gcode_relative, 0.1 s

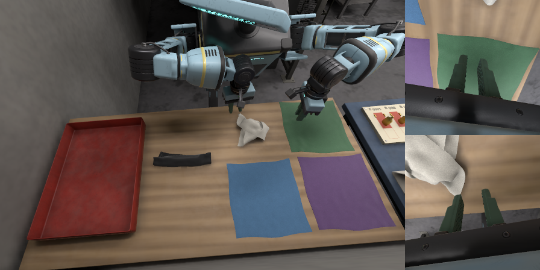R 372 -59 952, 0 0 -100, 12 -99 0, 30. L 453 170 988, 1 -1 -100, -99 17 -1, 18. Base. Camera 863 -209 1597, -51 0 -86, 7 100 -4

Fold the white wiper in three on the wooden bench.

T1 G91 G1 X-3.0 Y4.2 Z-2.4 A-0.1 B0.1 C-3.7 S29.7
